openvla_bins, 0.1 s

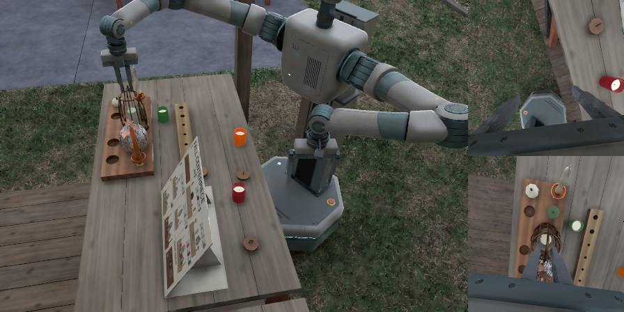R -437 -275 1472, -1 72 70, 98 -12 14, 23. L 256 78 1241, -1 72 69, -100 0 -1, 128. Base. Camera 1065, 2 -72 -70

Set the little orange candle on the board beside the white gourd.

128 124 124 128 128 128 47 128 128 128 128 128 128 254 128 128 128
